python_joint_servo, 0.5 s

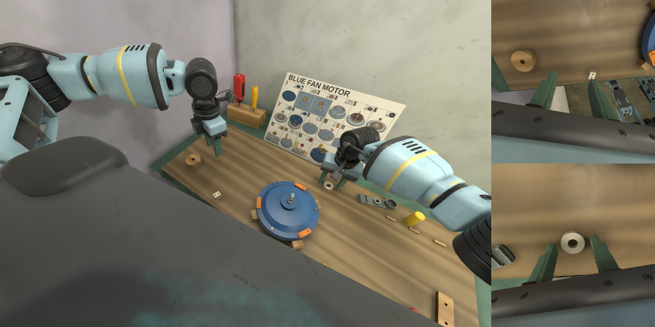R joints 86 10 -88 57 -102 80 46, 565 -73 40, -1 1 -100, -2 100 1, 50. L joints 114 61 -104 115 93 -84 25, 411 304 188, -1 0 -100, -48 -88 0, 47. Torso joints 497. Base. Camera 110 35 576, 57 30 -77, 46 -89 0
right.servo_j([1.506, 0.170, -1.538, 0.988, -1.787, 1.403, 0.807])
right.gripper.move(0.050)
left.servo_j([1.990, 1.069, -1.820, 2.013, 1.630, -1.470, 0.432])
left.gripper.move(0.047)
torso.move(0.497)
base.move(0.000, 0.000, 0.000)

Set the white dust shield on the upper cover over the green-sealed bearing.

right.servo_j([1.491, 0.157, -1.543, 0.955, -1.792, 1.386, 0.791])
right.gripper.move(0.031)
